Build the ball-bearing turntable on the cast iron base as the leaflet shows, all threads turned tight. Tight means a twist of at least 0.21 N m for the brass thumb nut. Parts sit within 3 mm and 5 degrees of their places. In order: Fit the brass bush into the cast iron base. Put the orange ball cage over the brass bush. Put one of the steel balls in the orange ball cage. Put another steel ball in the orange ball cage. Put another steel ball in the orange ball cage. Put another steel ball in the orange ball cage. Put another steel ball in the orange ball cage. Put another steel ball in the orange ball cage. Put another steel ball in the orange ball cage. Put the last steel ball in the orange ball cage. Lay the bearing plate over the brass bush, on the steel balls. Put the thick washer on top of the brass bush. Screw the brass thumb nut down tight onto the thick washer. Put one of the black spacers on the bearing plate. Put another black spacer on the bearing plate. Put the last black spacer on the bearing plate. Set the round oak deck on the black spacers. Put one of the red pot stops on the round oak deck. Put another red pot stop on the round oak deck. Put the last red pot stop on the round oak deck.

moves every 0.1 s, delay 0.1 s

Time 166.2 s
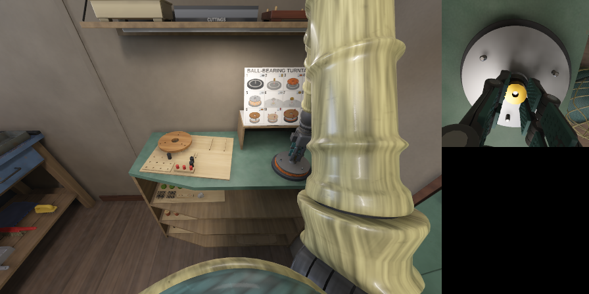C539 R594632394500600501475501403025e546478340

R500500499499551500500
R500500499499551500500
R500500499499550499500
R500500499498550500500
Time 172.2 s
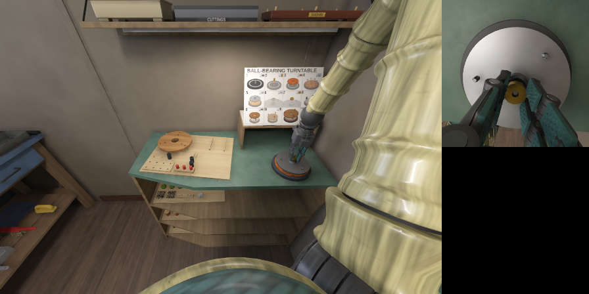C539 R594632394500600500596500472025e578475329

R500500500500551499500
R500500500499551499500
R500500500499551500500
R500500500500551499500
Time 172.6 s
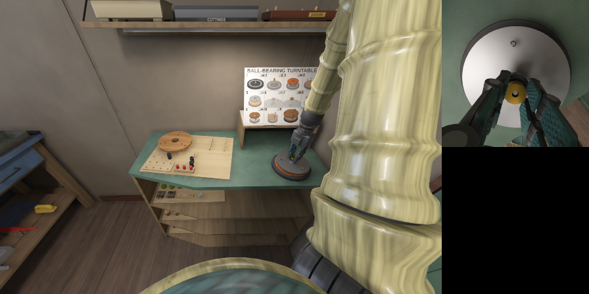C539 R594632394499600500549500413025e561475335

R500500500499551499500
R500500500499550499500
R500500500499550499500
R500500500499551499500
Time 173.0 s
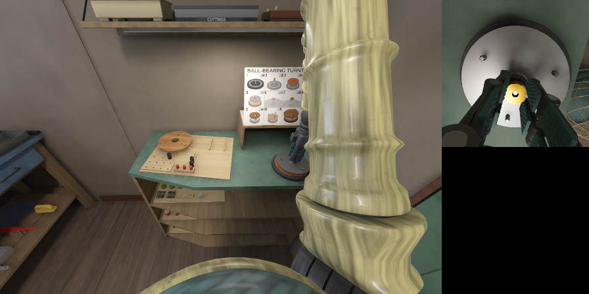C539 R594632394499600500475500403025e544479341

R500500500499550499500
R500500500499550499500
R500500500499550499500
R500500500499550500500
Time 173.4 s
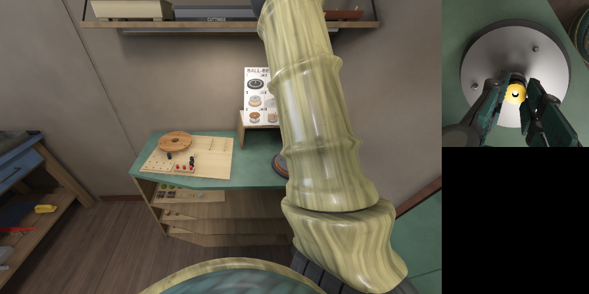C539 R593632394500600500415500448025e526487348

R500500500499550500500
R501500500499550499500
R500500500499550499500
R500500500500551499500
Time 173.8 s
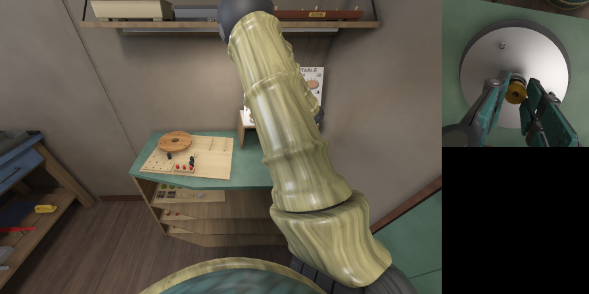C539 R593632394499600500402500521025e511498353

R500500500500547499500
R501500500500529500500
hold
R501500500500501499500
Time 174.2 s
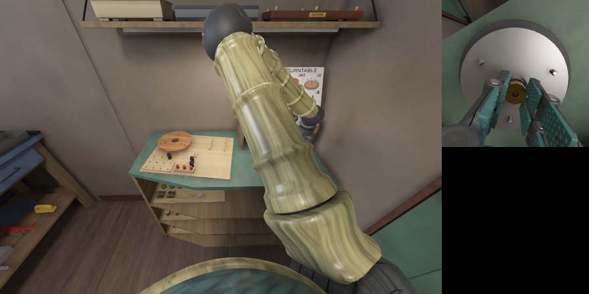C539 R593632394499600500428499569025e503506357

hold
R500500500500500500500
hold
hold
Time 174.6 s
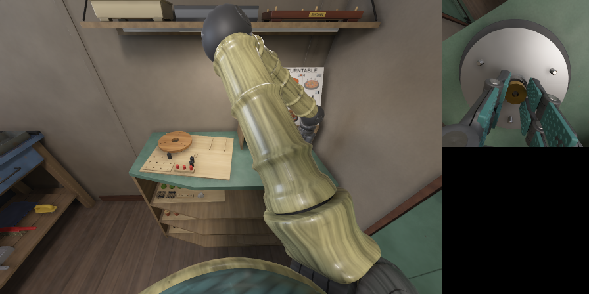C539 R593632394500600500428500570025e502507357

hold
R500500500500500500500
hold
hold
hold
R500500500500500500513
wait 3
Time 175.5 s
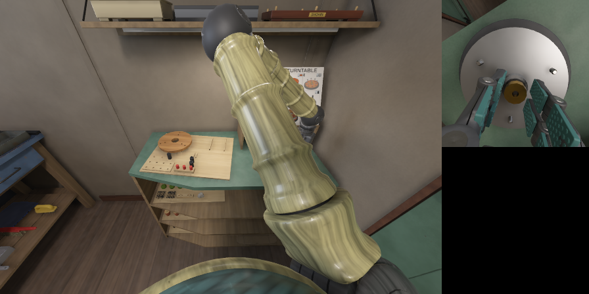C539 R593632394500600500428500570038e502507357

hold
R500499499500486500500
R500499499500465499500
R500499499500453500500
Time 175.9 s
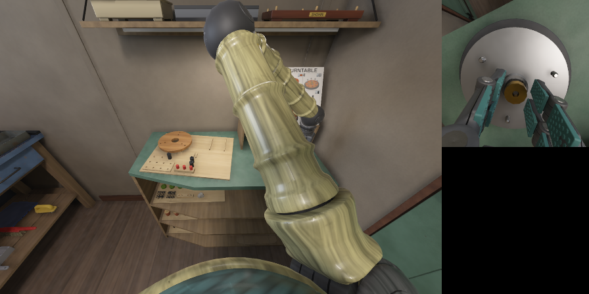C539 R594632394500600500418500558038e504505356

R500499500500450500500e526476491
R500500500500449500500
R499500500500449500500
R500499500500450500500
